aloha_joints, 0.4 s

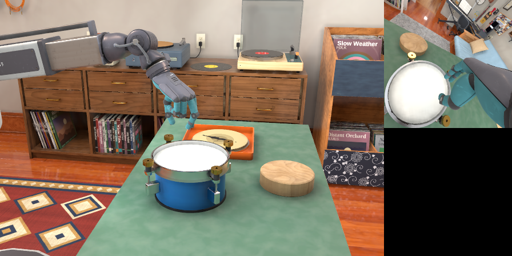R joints 27 99 137 -12 -65 20, 678 -343 228, -1 1 -100, 70 -72 -2, 40, tips 15 20 122, 23 75 123, 7 75 122, -9 31 78, -18 32 70. Torso joints 609. Base. Camera 449 -1343 592, 24 91 -35, 97 -25 0
[0.472, 1.730, 0.137, -0.208, -1.135, 0.357, 0.43, 0.015, 0.020, 0.122, 0.023, 0.075, 0.123, 0.007, 0.075, 0.122, -0.009, 0.031, 0.078, -0.018, 0.032, 0.070, 0.609, 0.000, 0.000, 0.000]

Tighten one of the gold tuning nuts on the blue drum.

[0.468, 1.714, 0.205, 0.150, -1.094, -0.230, 0.43, 0.014, 0.020, 0.122, 0.023, 0.075, 0.123, 0.006, 0.075, 0.122, -0.009, 0.031, 0.077, -0.018, 0.032, 0.071, 0.609, 0.000, 0.000, 0.000]
